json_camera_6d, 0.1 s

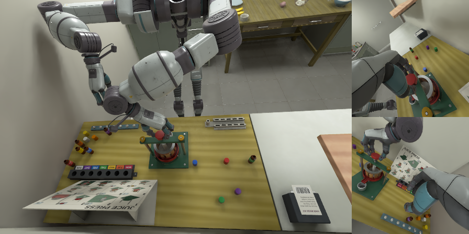R -323 -94 783, 12 55 83, -4 84 -55, 40, tips 21 28 153, 34 89 155, 9 88 154. L -75 79 726, 12 56 82, -99 1 13, 38, tips 22 -29 153, 34 -87 154, 8 -87 154. Base. Camera 899, -13 -55 -82
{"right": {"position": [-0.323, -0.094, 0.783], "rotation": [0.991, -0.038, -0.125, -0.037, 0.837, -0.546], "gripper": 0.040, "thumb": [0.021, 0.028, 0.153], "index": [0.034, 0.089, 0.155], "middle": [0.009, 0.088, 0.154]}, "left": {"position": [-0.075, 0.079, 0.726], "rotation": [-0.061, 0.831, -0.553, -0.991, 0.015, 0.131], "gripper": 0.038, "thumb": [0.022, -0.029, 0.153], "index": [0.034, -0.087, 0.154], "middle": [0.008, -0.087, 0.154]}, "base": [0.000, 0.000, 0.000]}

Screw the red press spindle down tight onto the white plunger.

{"right": {"position": [-0.323, -0.094, 0.783], "rotation": [0.991, -0.038, -0.125, -0.036, 0.837, -0.546], "gripper": 0.041, "thumb": [0.021, 0.028, 0.153], "index": [0.034, 0.088, 0.154], "middle": [0.009, 0.088, 0.155]}, "left": {"position": [-0.077, 0.078, 0.727], "rotation": [-0.282, 0.814, -0.508, -0.952, -0.173, 0.251], "gripper": 0.023, "thumb": [0.024, -0.050, 0.148], "index": [0.033, -0.075, 0.152], "middle": [0.008, -0.075, 0.150]}, "base": [0.000, 0.000, 0.000]}
